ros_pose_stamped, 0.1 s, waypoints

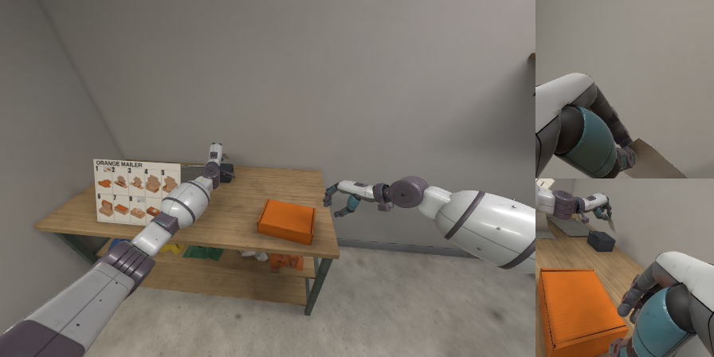R 666 -205 1018, 6 34 -94, 77 58 26, 31, tips 21 32 153, 30 84 154, 6 84 155. L 1033 356 1031, 84 19 -50, -49 -10 -86, 0, tips 22 -48 152, 26 -64 154, 9 -56 78. Base. Head 5 37. Camera 151 7 1534, 80 7 -60, 9 -100 0
right_pose: {position: {x: 0.6656, y: -0.2046, z: 1.0183}, orientation: {x: -0.426, y: -0.888, z: -0.167, w: 0.047}}
right_gripper: {position: 0.0315}
right_thumb: {thumb_x: 0.0214, thumb_y: 0.0321, thumb_z: 0.1531}
right_index: {index_x: 0.0297, index_y: 0.0838, index_z: 0.1542}
right_middle: {middle_x: 0.0062, middle_y: 0.0842, middle_z: 0.1546}
left_pose: {position: {x: 1.0327, y: 0.3561, z: 1.0310}, orientation: {x: -0.676, y: 0.543, z: -0.309, w: 0.392}}
left_gripper: {position: 0.0000}
left_thumb: {thumb_x: 0.0218, thumb_y: -0.0476, thumb_z: 0.1523}
left_index: {index_x: 0.0260, index_y: -0.0635, index_z: 0.1543}
left_middle: {middle_x: 0.0089, middle_y: -0.0563, middle_z: 0.0782}
base: {forward: 0.0000, left: 0.0000, turn_left: 0.000}
head: {pan: 0.086, tilt: 0.644}

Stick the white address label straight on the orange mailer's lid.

right_pose: {position: {x: 0.6654, y: -0.2042, z: 1.0182}, orientation: {x: -0.426, y: -0.888, z: -0.167, w: 0.047}}
right_gripper: {position: 0.0307}
right_thumb: {thumb_x: 0.0213, thumb_y: 0.0324, thumb_z: 0.1531}
right_index: {index_x: 0.0297, index_y: 0.0835, index_z: 0.1547}
right_middle: {middle_x: 0.0062, middle_y: 0.0841, middle_z: 0.1546}
left_pose: {position: {x: 0.9785, y: 0.2927, z: 1.0353}, orientation: {x: -0.676, y: 0.543, z: -0.309, w: 0.390}}
left_thumb: {thumb_x: 0.0234, thumb_y: -0.0520, thumb_z: 0.1509}
left_index: {index_x: 0.0266, index_y: -0.0588, index_z: 0.1525}
left_middle: {middle_x: 0.0089, middle_y: -0.0563, middle_z: 0.0781}
base: {forward: 0.0002, left: 0.0002, turn_left: 0.001}
